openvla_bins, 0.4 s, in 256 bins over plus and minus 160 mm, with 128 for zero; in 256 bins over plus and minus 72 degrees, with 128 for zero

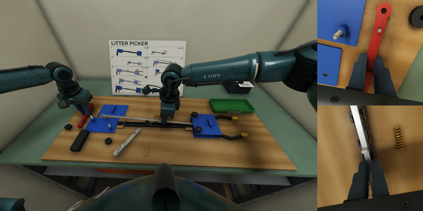R 23 62 502, -10 73 68, 4 -68 73, 7. L -345 32 556, 0 70 71, -100 -1 2, 13. Base. Head 2 43. Camera 441, 0 -73 -68

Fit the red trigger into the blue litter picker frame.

128 128 128 128 128 128 1 133 102 94 128 114 115 0 128 128 128 128 128
